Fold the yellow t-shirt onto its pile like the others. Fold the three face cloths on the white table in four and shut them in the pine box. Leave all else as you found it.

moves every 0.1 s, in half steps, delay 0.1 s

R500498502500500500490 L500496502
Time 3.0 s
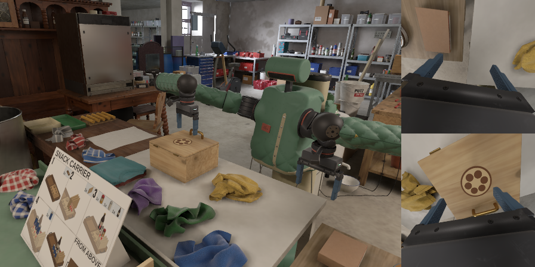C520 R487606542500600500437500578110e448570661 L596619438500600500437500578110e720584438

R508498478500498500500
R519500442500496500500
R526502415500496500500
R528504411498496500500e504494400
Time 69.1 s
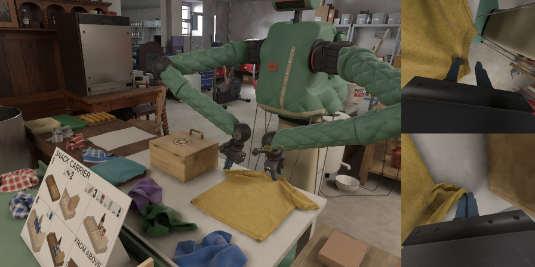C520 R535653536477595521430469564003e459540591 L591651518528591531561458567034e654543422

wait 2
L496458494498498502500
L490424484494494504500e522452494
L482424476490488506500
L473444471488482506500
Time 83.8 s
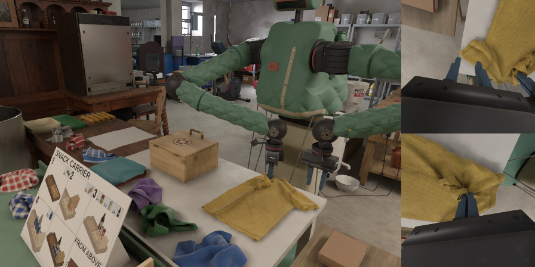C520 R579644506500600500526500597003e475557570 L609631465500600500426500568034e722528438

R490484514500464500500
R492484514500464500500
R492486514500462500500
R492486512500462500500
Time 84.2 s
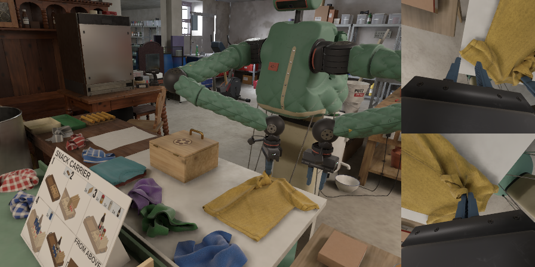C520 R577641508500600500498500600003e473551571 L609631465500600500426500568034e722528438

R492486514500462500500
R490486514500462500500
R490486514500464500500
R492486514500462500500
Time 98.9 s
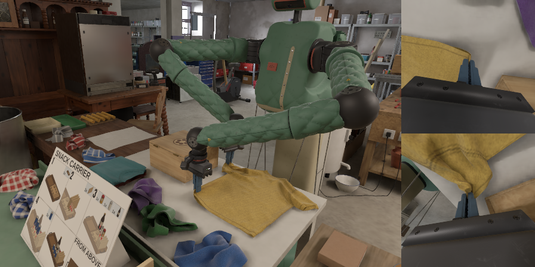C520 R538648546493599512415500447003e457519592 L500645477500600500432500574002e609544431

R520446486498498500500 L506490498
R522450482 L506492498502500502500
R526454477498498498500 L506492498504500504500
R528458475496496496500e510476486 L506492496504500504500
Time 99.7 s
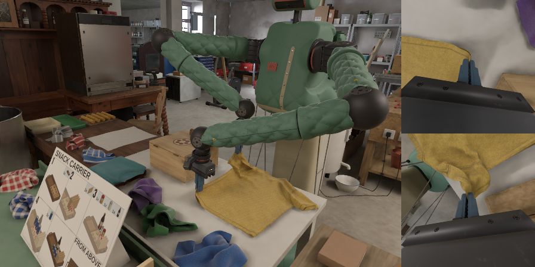C520 R548630536495599509418500443003e461507585 L502643475496600504433495574002e614544429

R537482465494496496500 L510494492506500506500
R541486463492496494500 L510494492508500508500e520506496
R541490461492494494500 L510494492510500510500
R539496461492494494500 L510496492508500510500
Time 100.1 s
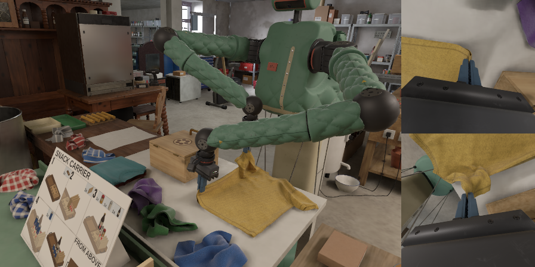C520 R557625528498600504419500441003e464507580 L504642473491599509433487573002e621545427

R539506463494494496500 L512500492508500508500
R537516467498492500500 L512502492510500508500
R537522467500492500500 L512504492510500510500
R535522467500492500500 L512504490510500510500
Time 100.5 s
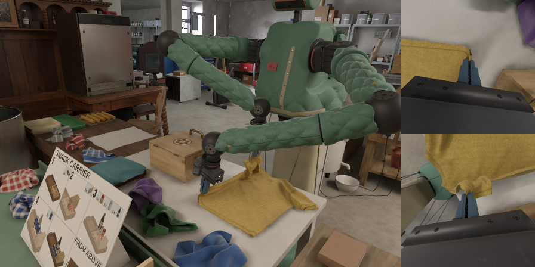C520 R565627520500600500423500437003e469510571 L506643471485597517434478572002e628546425

R533524469498492500500e531526459 L512504492510500508500
R533528471498492500500 L512508492510500508500
R529534473500494500500 L510512492510500510500
R524538478500494500500 L510512494510500510500
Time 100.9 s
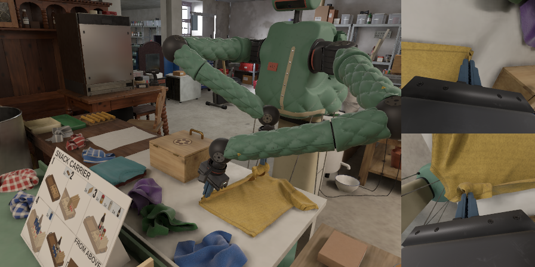C520 R573633512500600500426500432003e476516562 L509645468479595524436468570002e636549425

R524544480498494500500 L512516494510500510500
R522542480498494500500 L510516492510500510500
R520546484 L508520494508500510500
R518544488 L506518496508498508500e508524506
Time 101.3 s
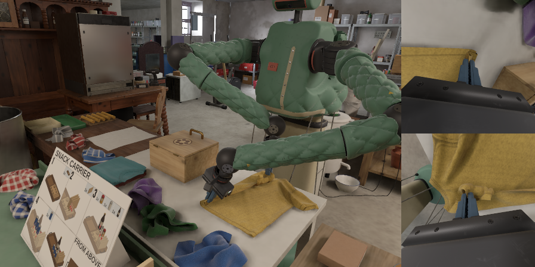C520 R578643506500600500429500429003e482523556 L511649466472591531439458567002e642554425

R510528496 L504514500e500514504
R502508500 L500502502502500502500
L500496504
hold
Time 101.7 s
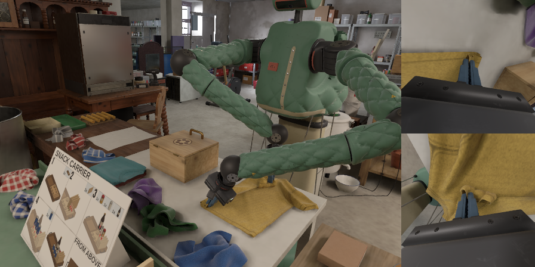C520 R580649504500600500430500429003e485529553 L512652465468588535440453565002e645556425

hold
R508498490
R514500478
R517502472
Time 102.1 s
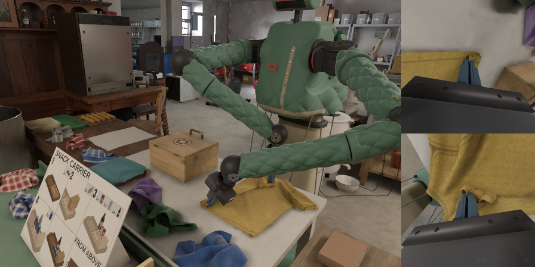C520 R581649503500600500430500429003e485529553 L512652465468588535440453565002e645556425

R515502474
R510500488
hold
hold
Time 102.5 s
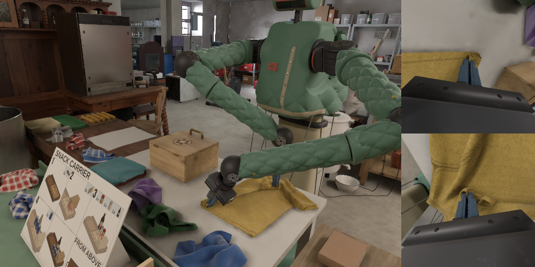C520 R584650498500600500430500429003e489530549 L512652465468588535440453565002e645556425

hold
R500498502500500500523 L500498502498500500523
hold
hold
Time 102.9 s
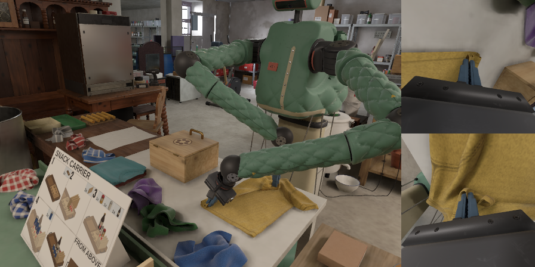C520 R583650498500600500430500429003e489530549 L512652465468588535440453565006e645556425

hold
hold
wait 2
R502458500500504500500 L506472498498500498507
R504424500500510500503 L516446492496500496500
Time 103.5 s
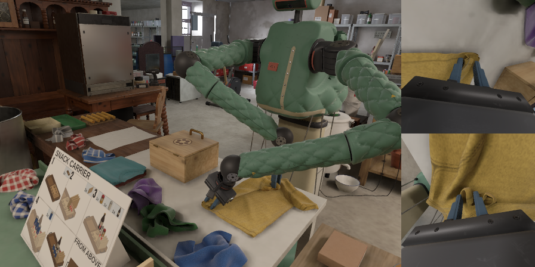C520 R584650498500600500430500429026e489530549 L512652465468588534440453565025e645556425

R496422502500514500500 L530438485494502494500
R486438508500520500500 L546448479492506492500
R474456513500526500500 L559456471490508492500e534466491
R466468515500530500500 L573460465488510490500e544460491
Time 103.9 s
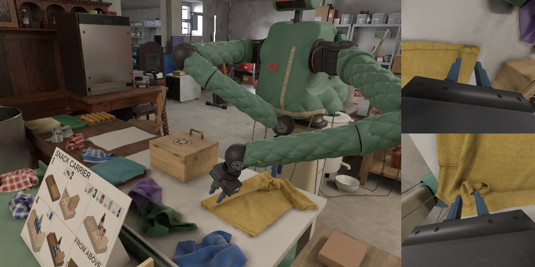C520 R582636498500600500423500437029e485521552 L518641461472591531440459568032e651549423

R462474515500532500500 L577462462486512488500
R462474515500532500500 L577464462486512488500
R460474517500532500500 L577464462486510488500
R462476517500530500500e475488531 L577462462486510488500
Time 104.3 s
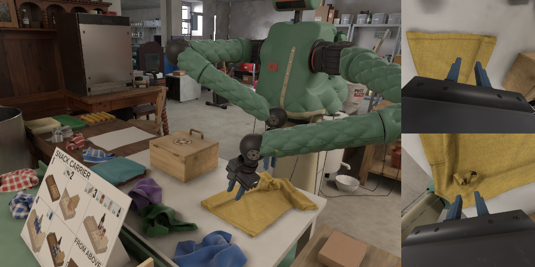C520 R574630501500600500410500457029e479518559 L534633453481595524443470577032e663540422

R460476511500532500500 L579464466486512490500
R460480499500532500500 L581470472488512490500
R453488475500532500500 L586484488488510492500e554480507
R447494455500534500500 L590492502488510492500
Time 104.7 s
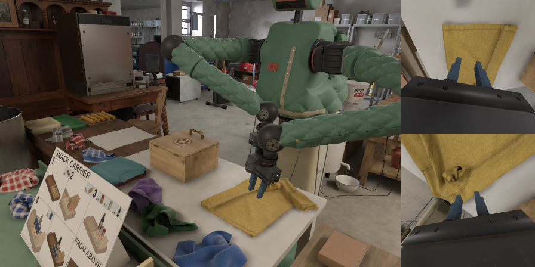C520 R566625502500600500402500479029e473514566 L551626445490598515448482583032e677534423

R447496445500534500500 L592496508490512492500
R449498447500534500500 L588500510492512494500
R447498445500534500500 L590498510490512494500
R447498445498534500500 L592498510490512494500
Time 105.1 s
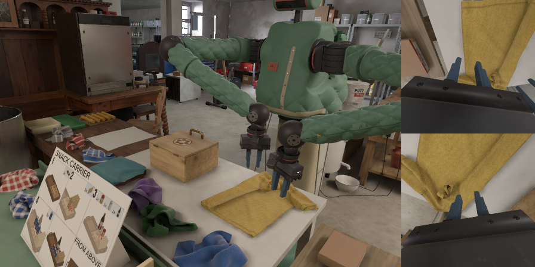C520 R554625490501600500400500505029e471516569 L571626446495600508454491589032e693531426

R453498445498532500500 L584498512490510494500
R457500441498534500500e512518484 L582502516492510494500
R475504434496532496500e519524472 L567510525496512498500
R491508428494532492500 L553518533498512500500
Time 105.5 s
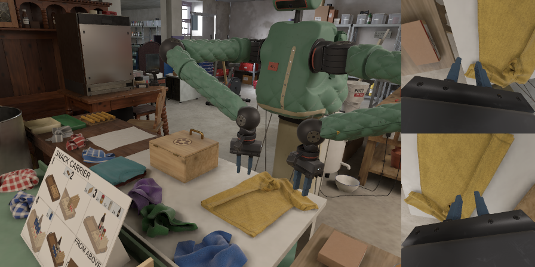C520 R544625477501600500405501531029e471518568 L590626448500600501462499592032e709529431

R498512424494532492500 L549522537500510498500
R496510424492532492500 L545520537500510498500
R498510424492532490500 L545522539500510500500
R498510424492532490500 L547522541500512500500
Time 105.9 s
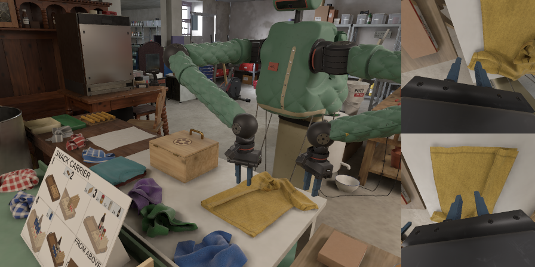C520 R542628460506600495416508553029e476525563 L601631455500600500470500595032e717530435

R498508424492532492500 L549520539500510500500
R499510428494532492500 L545518537500510500500
R499504458496518496500 L526510521
R500500488496506498500 L508502510
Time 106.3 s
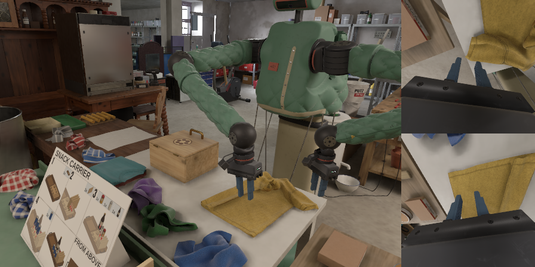C520 R541631443511599489432516571029e482532556 L612636463500600500478500597032e724530439

hold
hold
hold
hold
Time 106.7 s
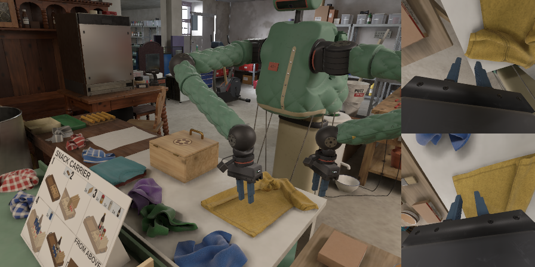C520 R541631441512598487434518573029e482533556 L612637464500600500478500598032e725530439

hold
R502496504
hold
hold
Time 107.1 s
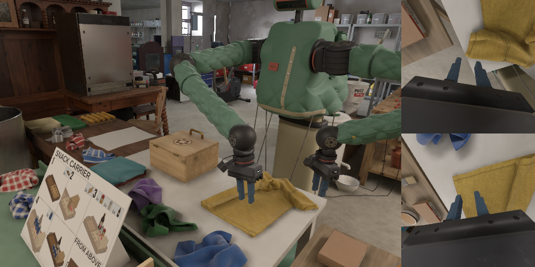C520 R542631441512598487434518573029e482533556 L613637464500600500478500598032e725530440

R500496502
hold
R506506492502500502500 L498504502
R514526476506500506500 L496516502
R521542462510500510500 L494526502
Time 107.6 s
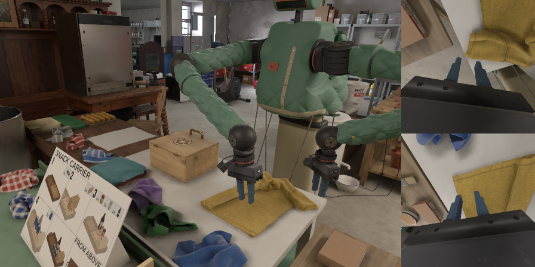C520 R542632441511599487434517573029e483534555 L612637464500600500478500598032e724530439

R521546458510500512500 L494530504e470506483
R519548462510500510500 L494530504
R517548468510502510500 L494530502
R514544478508502508500 L496532506
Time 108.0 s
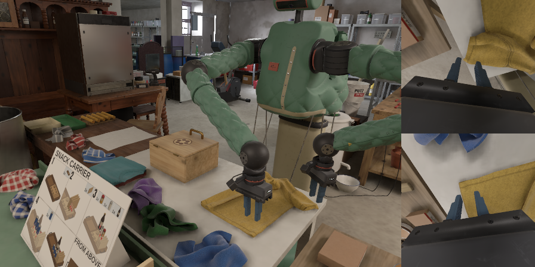C520 R546642431505600496433506574029e498540543 L611644464500600500478500598032e719531437

R508540488504502506500 L498532506
R502534496 L498530502
R500528502 L500526502
R500518504 L500518504
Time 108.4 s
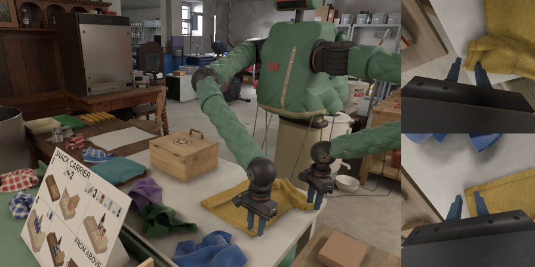C520 R548652427501600500434500575029e507547538 L610652464500600500478500598032e715534435

L500508502
hold
hold
hold
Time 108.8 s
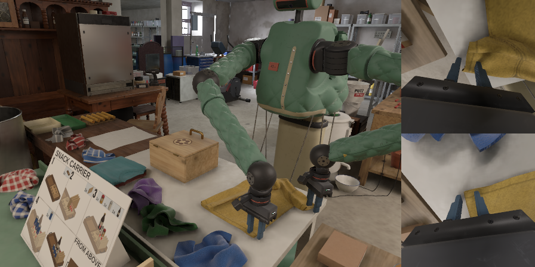C520 R548654427500600500434500575029e508548538 L610654464500600500478500598032e714535434

R502502502500500500497 L502500502500500500497
hold
L502500502498500500497
R500500504500500500497 L500500502498500500497
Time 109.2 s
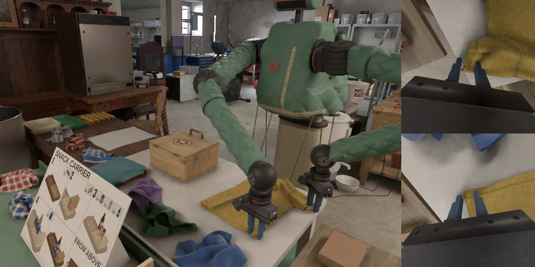C520 R548654427500600500434500575026e509548537 L610654464499600501478499598029e715535435

hold
R500500504498500498497 L502500502500500498497
R500500504
R500500504500500500497 L500500502498500500497
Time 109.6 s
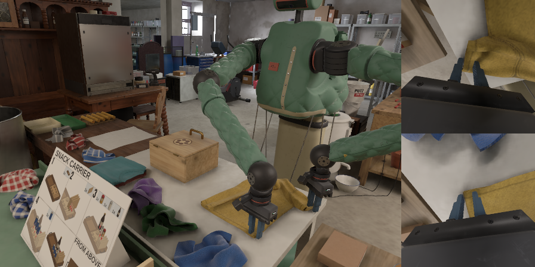C520 R548654427500600500434500575020e509548537 L610654464500600501478499598024e715535435

hold
R500502502500500500497 L502500502500500500497
hold
R500500504498500498497 L500500502498500500497
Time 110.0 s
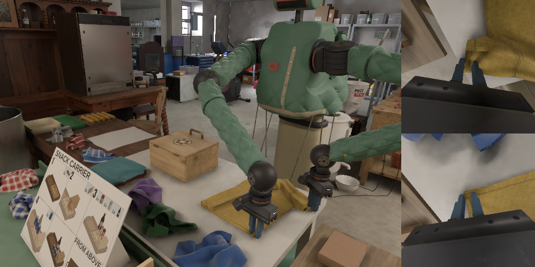C520 R548654427499600500434499575016e509548537 L610654464500600501478499598018e715535435

hold
R500502504500502500497 L500500502500500500497
hold
R502500502500500500497 L502500500498500498497
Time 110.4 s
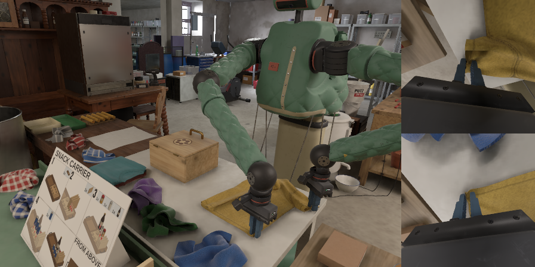C520 R548654427500600500434500575011e509548537 L610654464499600501478499598013e715535435

hold
R500502504500500500497 L500500502500500500497
hold
L502500502498500500497
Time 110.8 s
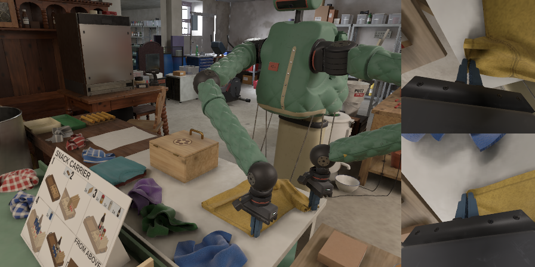C520 R548654427499600500434499575003e509548537 L610654464500600501478499598006e714535435

hold
hold
R500500504498500498507
hold
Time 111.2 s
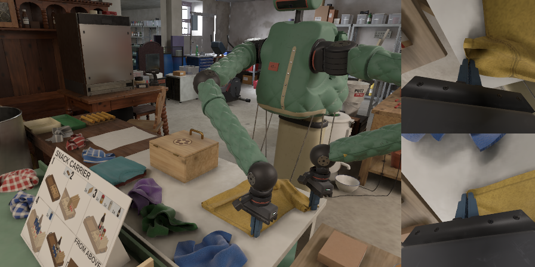C520 R548654427500600500434500575003e509548537 L610654464500600500478500598004e715535435

R500502504500500500500 L500502502500500500507
hold
hold
hold
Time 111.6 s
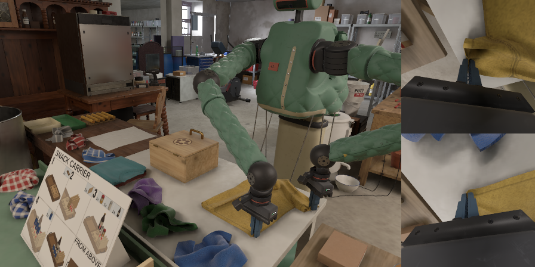C520 R548654427500600500434500575003e509548537 L610654464500600500478500598004e715535435

hold
R500500504500500500490 L500500504500500500490
hold
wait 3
R500494504 L522490510500488500500
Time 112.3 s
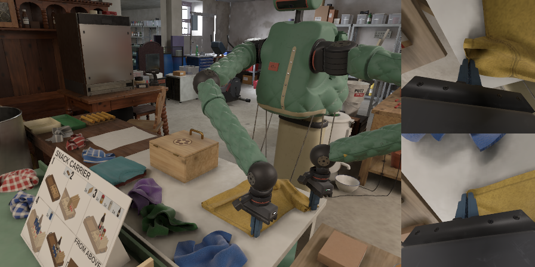C520 R548654427500600500434500575003e509548537 L610654464500600500478500598003e715535435

R500488504 L540480515500476500500
R500482506498500498500 L540468519498476498500
R498480506 L526460521496480498500
R494480506498500498500 L506454522494484498500
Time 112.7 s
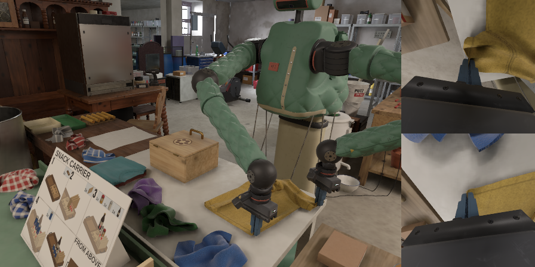C520 R548652427500600499434501575003e507547538 L617650467500600499464501593003e722533438

R494480508496500498500 L494450520492488496500
R492480508496500496500 L488446520490492494500
R494482508496500496500 L486448520490492494500
R496482508496500496500 L484452522490490494500
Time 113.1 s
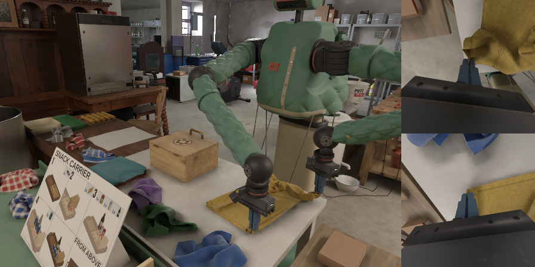C520 R546649428502600497434504575003e503545540 L616639471503600493456508590003e723531439

R494482510494500496500 L481456528490488494500
R490484512494500494500 L477462532490488492500e441510471
R492486512494500494500 L473466533488486492500e427510467
R490486512492500494500 L469464535488486492500
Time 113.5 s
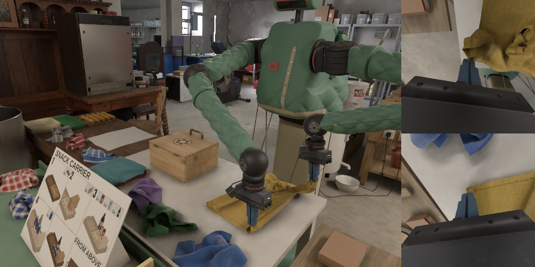C520 R545646430506600493434509575003e498543544 L611630476509599486449517584003e715533434

R490486512492500494500 L471468535488486490500
R490486514492500494500e484506514 L469476539488486490500
R488490516494500492500e484506516 L467484541488486490500
R486490518494500492500e482512518 L465488541488486490500
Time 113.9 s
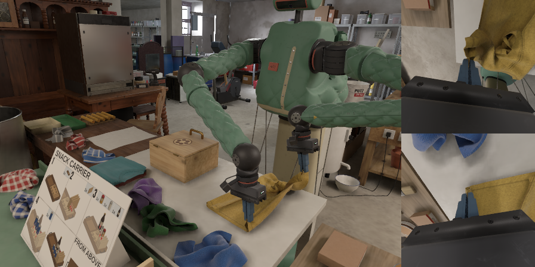C520 R543644433510599487435516574003e492542548 L604625484517596478442528577003e696536427

R484490518492500494500 L465490541488486490500
R488494518492500494500 L465496541488488490500
R488498518492500494500 L463502541490490492500e396526492
R490502518492500492500 L463508539492492492500e402526498
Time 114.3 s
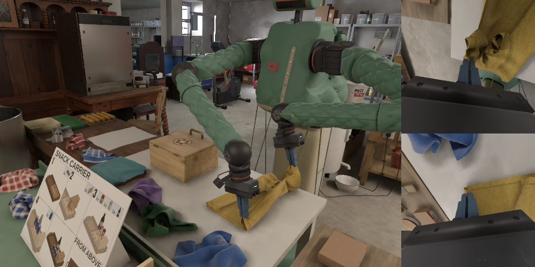C520 R540643436515597482436523573003e486542554 L596624492526592472437538568003e671543423

R488502516492500492500 L465512539492492492500e406526502
R488502516492500492500 L465514541494492492500e404514504
R488502516492500494500 L465516539494490494500e400498506
R490506516492500494500 L467522537494490494500e404490506
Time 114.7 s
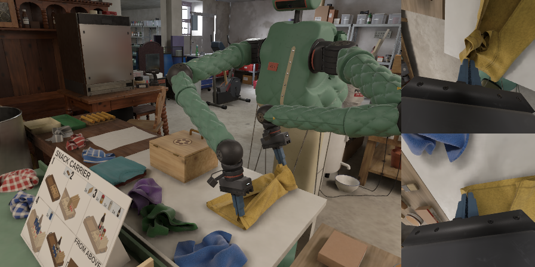C520 R537644439521595477437531572003e480544561 L588627500533589469436545562003e649548423

R490508514490500492500 L471530533496490496500e416492510
R490510514490500492500 L473536531498490498500e434506513
R490512514492500492500 L473536531498490498500
R494514512492500492500 L477540528500492498500
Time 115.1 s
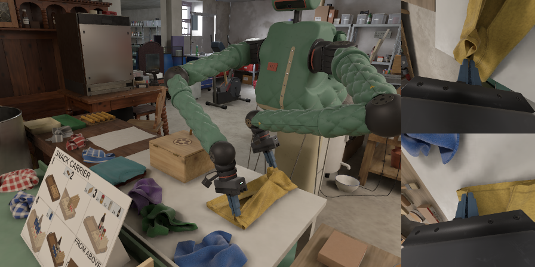C520 R534646442526592470439539569003e476548567 L581634506538587469432549555003e629548425

R494516512492500494500 L478544524500492500500
R496516510492500494500 L482546520500490500500
R498516508494500494500 L484544516500492500500
R498510506 L490528510
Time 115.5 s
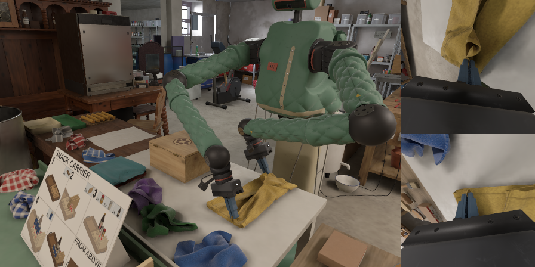C520 R533651444530589466441546567003e473554572 L577645511541587471429550550003e622556429

hold
hold
hold
R502490500502500502500 L508476496500504502500e510478490
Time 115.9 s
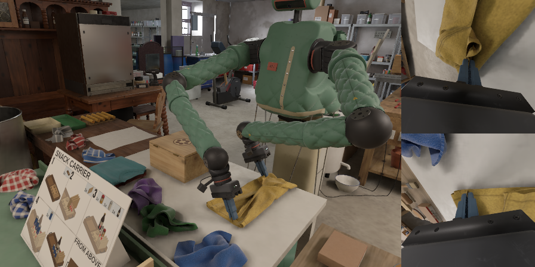C520 R533652444531588465442547567003e473555573 L576647512541587472429550550003e621559430

R504482496504500504500 L514456488502508504500e524462484
R508478494504500506500 L518450482502508504500
R510480494504500506500 L522456480502508504500
R510482494506500504500 L528462475504508504500
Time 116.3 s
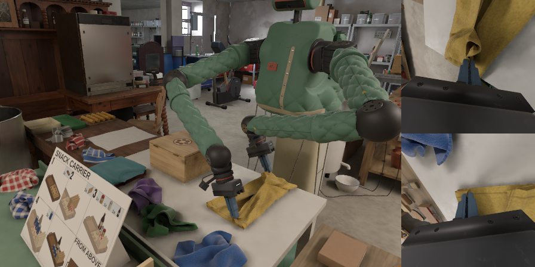C520 R534649442528590467440543568003e474553570 L579639508537588471430547554003e625553427

R510484494506502504500 L531468471504508504500
R510486492504502504500 L533474469504508504500
R510488492504500504500 L535474469504508506500
R512488492504500504500 L535474469504506506500e580462486
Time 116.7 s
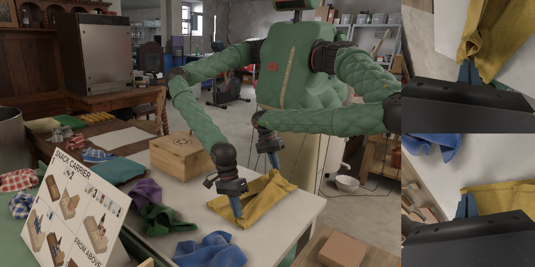C520 R536646440525592471440538570003e477549566 L586633501532591472432542560003e639546423

R512488492504502504500 L533474469504506504500
R510488492504502504500 L533476467504508504500
R512490490504502504500 L535484467506508506500
R514492490504502504500 L535490467506508506500
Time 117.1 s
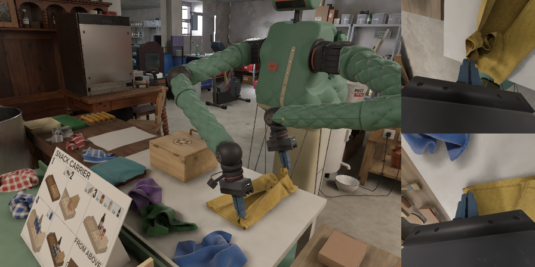C520 R538645438522594474439534572003e480547562 L593628494527593474434537566003e657539421

R514492488504502506500 L535494463506508506500
R514492486506500506500 L537496465506508508500
R514494488506500504500 L537498465506508508500
R514496488504502504500 L535500465506508506500e592478518
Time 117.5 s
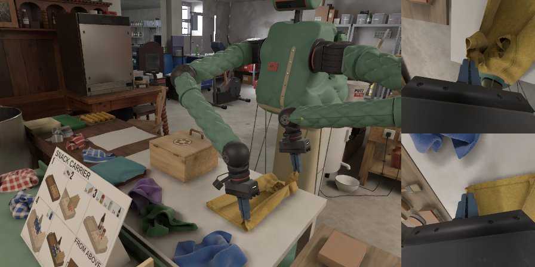C520 R541644434519596478439529574003e484545556 L601627485520595478437530571003e680534423

R512498488504502506500 L533504465506508506500
R512500490504500504500 L531512465506508506500
R514504490504500504500 L531522467506510504500
R512506490504500504500 L531526467504510504500
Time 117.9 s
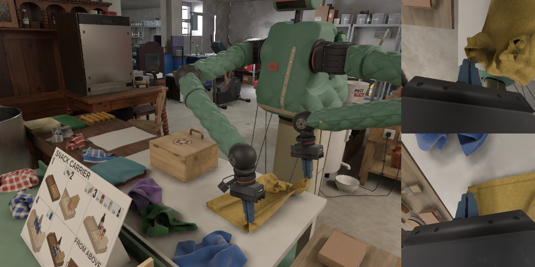C520 R544644431516597481438525575003e489545552 L609630477515597481440524577003e699531428

R512504490504500504500 L527524469502508504500
R506502494 L518514482502504502500
hold
R498496504
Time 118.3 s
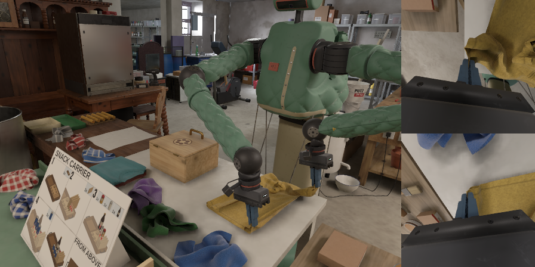C520 R546646429514598484438521575003e493546548 L614635471512598483443521580003e711531432

hold
hold
hold
hold
